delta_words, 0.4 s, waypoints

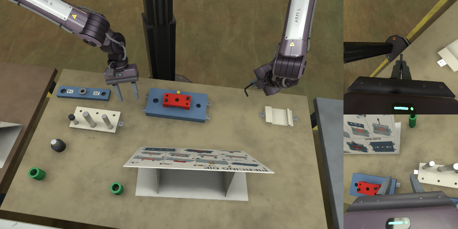R -166 729 457, 13 90 -42, -99 11 -8, 50. L 337 782 557, -19 87 46, 48 49 -72, 6. Base. Camera 902, 0 89 47, 100 1 0

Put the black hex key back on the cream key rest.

R left 84 down 26 near 30 tipnear 1 cw 9 tipleft 4 L right 90 down 28 near 41 tipnear 9 cw 19 tipright 11 close 6 B500500500
